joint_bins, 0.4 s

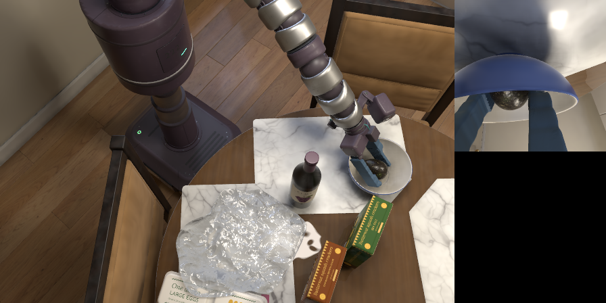R joints -47 33 26 8 50 6 -55, 835 131 33, 63 11 -77, -18 98 0, 59. Torso joints 295. Camera 847 -491 1229, -31 28 -91, 77 63 -7

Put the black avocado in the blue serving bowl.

129 128 127 128 127 128 129 155 128
